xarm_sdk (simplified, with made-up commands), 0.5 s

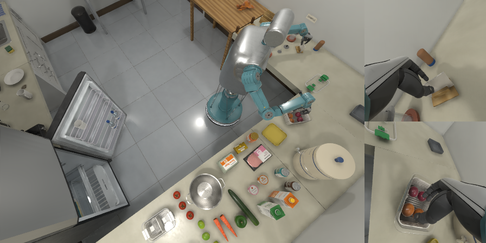R 553 -158 739, -19 -6 -98, 96 19 -20, 49, tips 15 15 124, 21 79 125, 4 79 125. L 513 673 689, 12 7 -99, -86 -50 -14, 10, tips 15 -29 125, 15 -64 126, 6 -44 74. Base. Camera -55 -1005 1974, -19 31 -93, 92 39 -6
right.set_servo_cartesian([553.3, -157.8, 739.1, -168.7, 1.1, 101.1])
right.set_gripper_position(434)
right.move_thumb(15.2, 14.6, 124.3)
right.move_index(21.0, 78.7, 125.4)
right.move_middle(3.6, 78.7, 125.3)
left.set_servo_cartesian([513.4, 672.9, 689.0, -172.1, 0.2, -59.8])
left.set_gripper_position(87)
left.move_thumb(15.2, -29.1, 124.7)
left.move_index(15.1, -64.2, 125.8)
left.move_middle(6.3, -43.6, 74.5)
base.move(0.0, 0.0, 0.0)

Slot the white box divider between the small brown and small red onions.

right.set_servo_cartesian([553.1, -157.7, 739.1, -168.7, 1.1, 101.1])
right.set_gripper_position(433)
right.move_thumb(15.3, 13.9, 124.3)
right.move_index(20.9, 78.5, 125.5)
left.set_servo_cartesian([513.3, 672.7, 681.8, -172.1, 0.2, -59.7])
left.set_gripper_position(4)
left.move_thumb(15.2, -36.1, 124.8)
left.move_index(16.1, -57.2, 125.9)
left.move_middle(6.3, -43.5, 74.8)
